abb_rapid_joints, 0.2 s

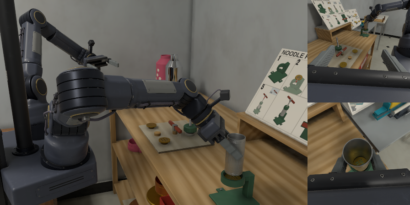R joints 110 44 96 114 71 -58 73, 390 -583 168, 46 -54 -70, -76 -65 0, 49. L joints 40 23 15 97 51 91 51, 428 214 285, 7 -99 -13, -100 -6 -5, 110. Torso joints 463. Base. Camera -262 -1044 546, 59 75 -30, 79 -61 0
T_ROB_R: MoveAbsJ [109.6,44.2,96.5,113.6,70.5,-57.8,72.7], vmax, fine, tool0;
T_ROB_R: g_MoveTo 49.0;
T_ROB_L: MoveAbsJ [40.5,23.4,15.3,97.4,50.6,90.9,50.7], vmax, fine, tool0;
T_ROB_L: g_MoveTo 110.0;
Set_torso [463.5];
Set_base [0.0,0.0,0.0];

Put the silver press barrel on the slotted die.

T_ROB_R: MoveAbsJ [109.4,44.7,95.8,114.1,69.1,-57.6,73.7], vmax, fine, tool0;
T_ROB_R: g_MoveTo 40.6;
Set_base [0.0,-0.1,0.0];
